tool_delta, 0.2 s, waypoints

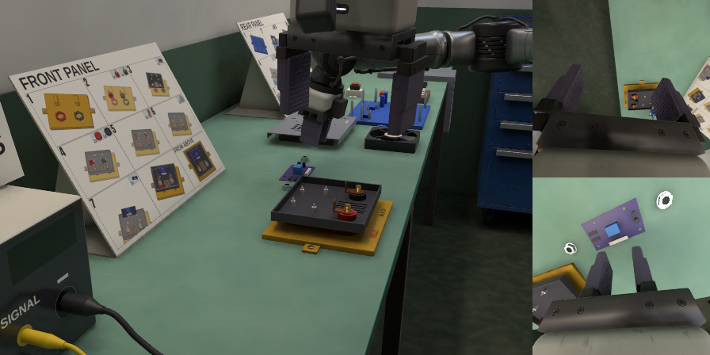R 98 326 1142, -18 98 11, 50 0 86, 30. L 71 116 501, -1 100 5, -84 -4 55, 94. Camera 410, 0 34 94, 100 0 0

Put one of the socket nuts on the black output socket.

R530541517499490505500 L500500500500500499500
